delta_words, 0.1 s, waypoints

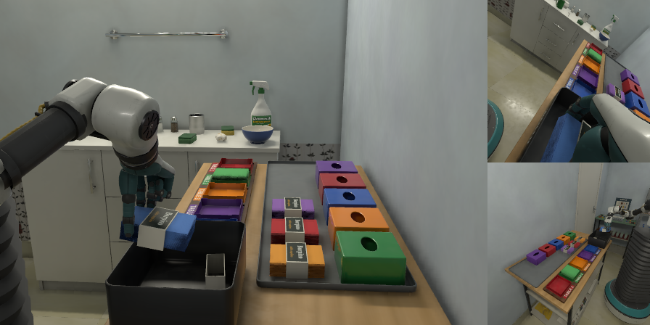R -184 304 729, -10 100 1, 9 0 100, 75, tips 15 -1 125, 24 88 125, 7 90 125, -10 43 56, -22 42 51. Base. Camera 486, 0 28 96, 100 1 0

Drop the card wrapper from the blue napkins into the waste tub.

R right 1 down 1 near 2 tipaway 1 tipleft 7 close 14t500513501i500494500m500495499r501499501l501500500 B500500500
